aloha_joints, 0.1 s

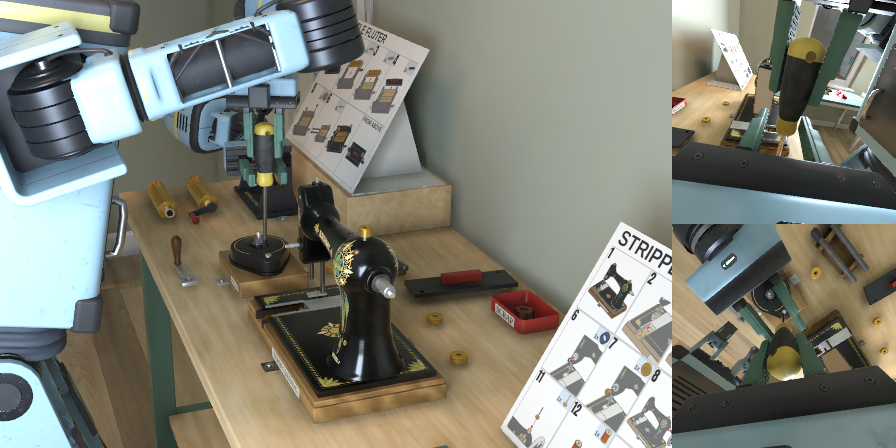R joints 116 6 -96 102 -77 82 30, 346 49 241, 0 0 -100, 90 -43 0, 33. L joints 59 53 -74 113 -26 37 -97, 348 51 193, -10 -99 -6, -100 10 1, 42. Torso joints 502. Base. Camera -46 -1455 696, 30 89 -35, 95 -32 0
[1.025, 0.929, -1.285, 1.974, -0.459, 0.653, -1.695, 0.38, 2.017, 0.105, -1.683, 1.789, -1.344, 1.440, 0.525, 0.30, 0.502, 0.000, 0.000, 0.000]

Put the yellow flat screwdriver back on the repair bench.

[1.031, 0.934, -1.291, 1.982, -0.468, 0.648, -1.687, 0.01, 2.017, 0.105, -1.683, 1.788, -1.344, 1.440, 0.524, 0.01, 0.502, 0.000, 0.000, 0.000]
